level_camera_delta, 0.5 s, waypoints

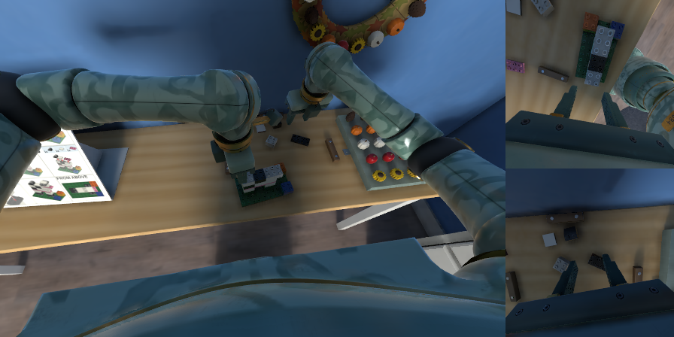R 143 438 415, -6 97 23, 96 0 28, 46. L -32 389 206, 1 100 1, 28 0 -96, 46. Base. Camera 529, 0 88 47, 100 0 0

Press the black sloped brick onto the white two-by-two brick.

R446522554513500504500 L350510470500499502500 B500500500
